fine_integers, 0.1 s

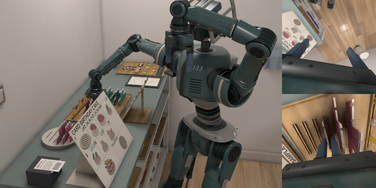R 311 -569 47, -1 0 -100, 69 -73 0, 13. L 314 161 540, 0 0 -100, 0 100 0, 110. Base. Camera 1125 1148 1001, -50 -76 -42, -84 55 -1
31056,-56946,4679,29183,11629,-87,1290,31386,16104,54004,-22,31409,-23,11000,0,0,0

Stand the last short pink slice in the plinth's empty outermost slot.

31068,-56932,4683,29184,11626,-80,0,31387,16102,53975,-17,31407,-19,11000,-10,3,-2
